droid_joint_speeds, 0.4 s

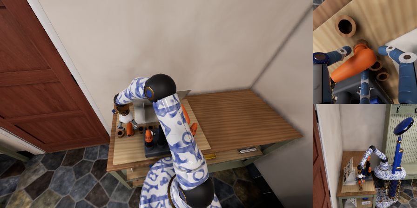R joints -16 40 20 98 -18 45 105, 481 251 98, 1 0 -100, 49 -87 0, 63, tips 0 -40 146, 34 19 146, -34 20 146. Torso joints 534. Base. Camera 19 138 779, 68 -11 -73, -16 -99 0

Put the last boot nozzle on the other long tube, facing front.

[0.00, 0.00, 0.00, 0.00, 0.00, 0.00, 0.00, 0.82, 0.000, 0.036, 0.000, -0.028, -0.016, 0.000, 0.031, -0.015, 0.000, 0.000, 0.000, 0.000, 0.000]
